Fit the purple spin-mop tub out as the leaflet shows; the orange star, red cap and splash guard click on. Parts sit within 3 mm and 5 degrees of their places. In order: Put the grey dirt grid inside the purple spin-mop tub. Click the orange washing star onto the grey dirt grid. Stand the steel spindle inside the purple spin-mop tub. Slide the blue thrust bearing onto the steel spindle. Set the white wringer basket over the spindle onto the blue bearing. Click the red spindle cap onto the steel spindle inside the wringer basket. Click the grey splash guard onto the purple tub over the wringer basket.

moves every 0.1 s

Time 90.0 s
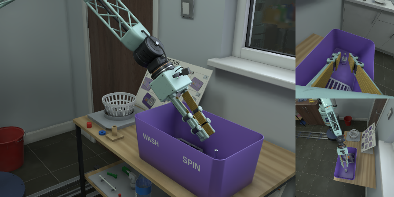C521 R550622499558572461445500417040e414487561

R456471528504492505500
R452477530504491505500
R449484533504491504500
R446489534505490504500
R444496536505489504500
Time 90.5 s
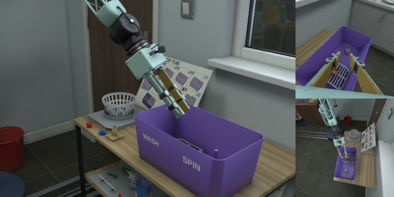C521 R529608513559577474459501409040e399462564

R442502536505488503500
R440508538504488501500
R441511537504488500500
R440513539503487499500
R441511537503487498500
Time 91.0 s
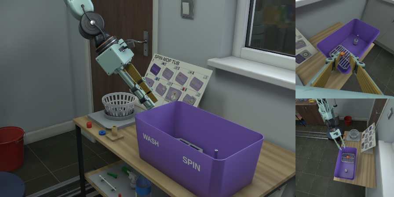C521 R502608530563577490478505403040e385447564

R448513534503488499500
R450514534503488499500
R450513535502489498500
R452516533501490498500
R453517533501491498500
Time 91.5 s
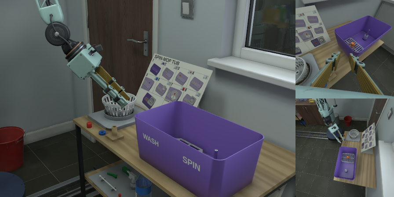C521 R475614547568573501496506400040e379442562

R453518533500491498500
R455520532500492498500
R457524532499493499500
R459529532499493500500
R463535531499494500500
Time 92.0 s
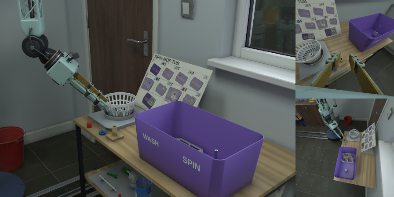C521 R452625563570571507508502400040e385447561

R471542528500494500500
R480545524500495500500
R492544517499496500500
R499537511
R504527505500498500500
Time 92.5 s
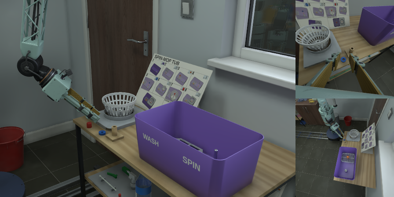C521 R444646574570571510514500401040e403470558

R503516502
hold
hold
hold
hold
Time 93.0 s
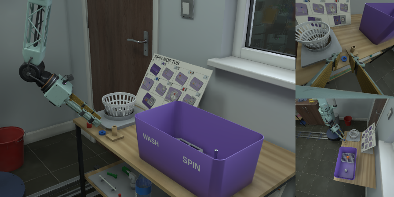C521 R444650575570571511516500401040e406475557

R504510500
R508519501
R510524502
R508520502
R506516501
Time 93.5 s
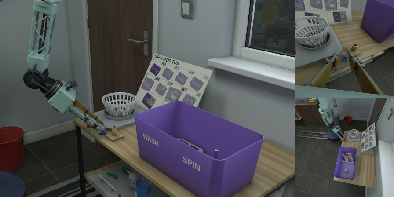C521 R448659575570571512516501401040e411483557

R505512500
R502506500
hold
hold
R501500500500500500460
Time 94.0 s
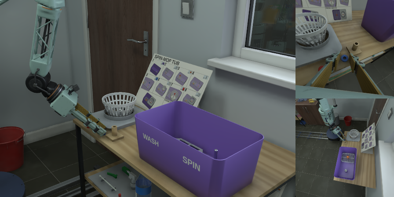C521 R449662575570571511516501401040e413487557

hold
hold
hold
hold
hold
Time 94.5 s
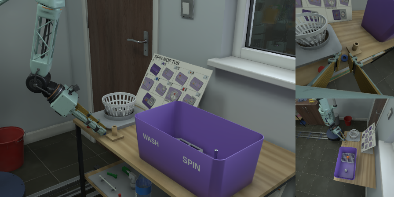C521 R449662575570571512516501401029e413487557

R500494500
R500484500
R499476500
R499477500
R500484500
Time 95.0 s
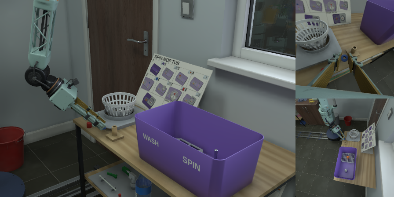C521 R449654575570571511516500401028e408478559

R501492500
R500498501500500500500
hold
hold
R501487499
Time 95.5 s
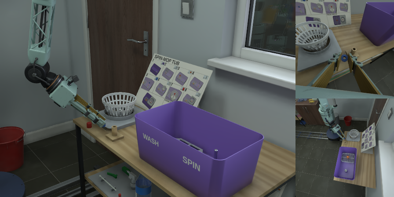C521 R449652575570571511516500401028e407475560

R503473498501501500500
R507458494502502501500
R515453489502503501500
R522453483502504502500
R528457479502505502500
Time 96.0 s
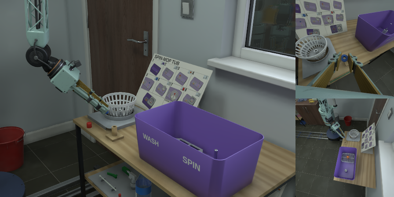C521 R455632571570571510511503401028e392454564

R534464474501506502500
R537468472501506501500
R540474470501507501500
R541478468501508501500
R542483468500509502500
